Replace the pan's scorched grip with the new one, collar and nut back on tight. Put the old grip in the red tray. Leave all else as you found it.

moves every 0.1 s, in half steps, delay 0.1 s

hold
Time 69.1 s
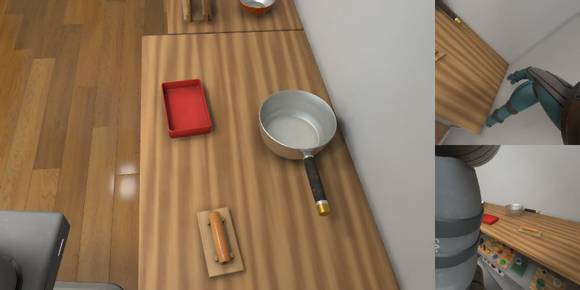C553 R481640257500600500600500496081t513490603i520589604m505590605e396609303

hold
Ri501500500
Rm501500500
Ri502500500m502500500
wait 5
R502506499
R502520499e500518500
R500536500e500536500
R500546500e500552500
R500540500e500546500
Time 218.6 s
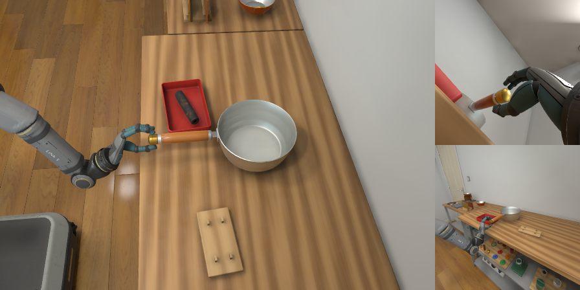C553 R464696400599500511498402521047t513510604i521569605m505570605e375658397

R499498498370500487500
R501498496370500487500
R501498496370500486500
R501498498370500486500
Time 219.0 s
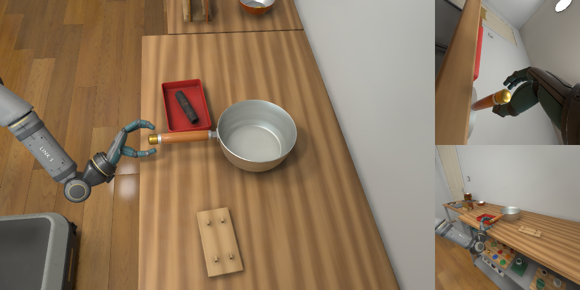C553 R464697400599500511491448585047t513510604i521569605m505570605e372655403

R499500498368500486500e461488569
R499498498368500488500
R499498498370500487500
R499498498370500486500e446522585
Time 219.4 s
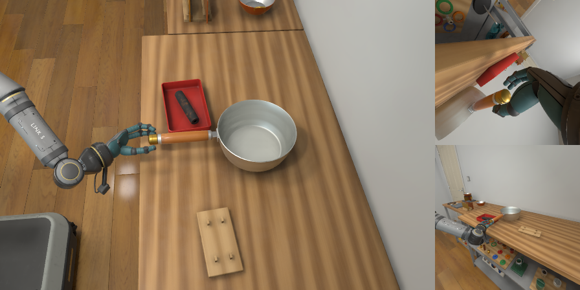C553 R464697400599500511489526596047t513510604i521569605m505570605e365653414

R499498498370500486500
R499498498370500486500
R499496498370502486500e444574584
R501498498370502486500
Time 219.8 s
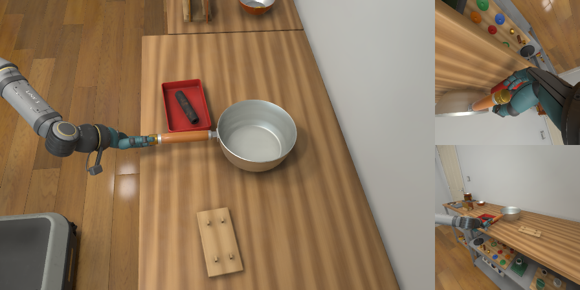C553 R464697400599500512494588548047t513510604i521569605m505570605e356658429

R502500499374502485500
R500500500389500487500e455602547
R500502500410500489500
R499500498444502492500
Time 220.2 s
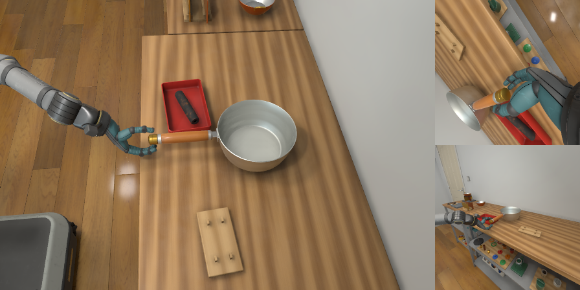C553 R464696400599500512503596473047t513510604i521569605m505570605e347674440

R501502498474502497500
hold
R501502498500500500500
hold
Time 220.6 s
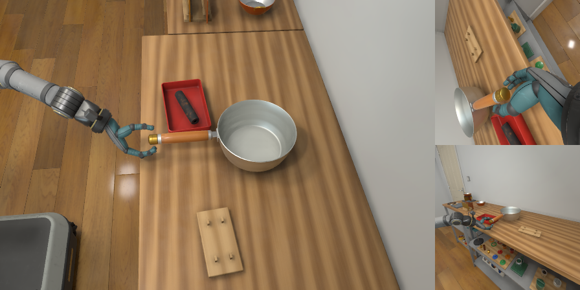C553 R464696400599500512506586450047t513510604i521569605m505570605e344682442

hold
Rt500504500i499497500m500497500
Rt500506500i499495500m500495500
Ri500495500m500495500
Rt500505500i500495500m500495500
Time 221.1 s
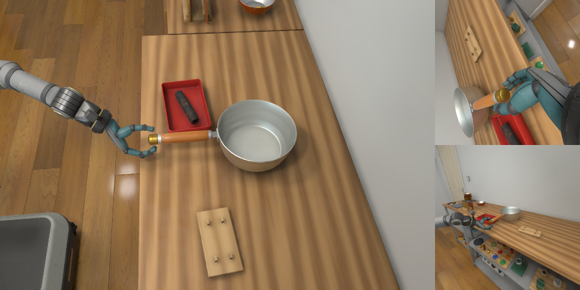C553 R464696400599500512506587450040t513513604i520565605m505566605e344682442

Rt500504500i500495500m500495500
Rt500504500i500495500m500495500
Rt500504500i500495500m500495500
Rt500504500i500495500m500495500
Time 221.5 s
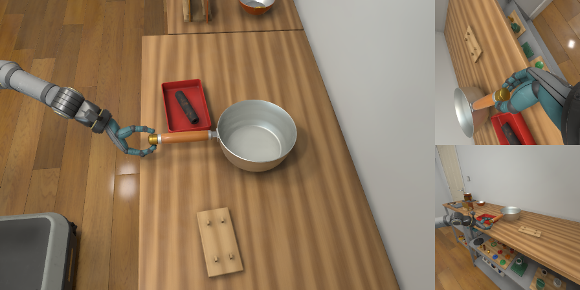C553 R464696400599500512506587450029t513518604i520559605m505560605e345682442

Rt500504500i500495500m500495500
Rt500504500i500495500m500495500
Rt500499500i500501500m500495500
Rt500504499i500498499m500498499
Rt501511497i499495498m500496498
Rt501513497i499493499
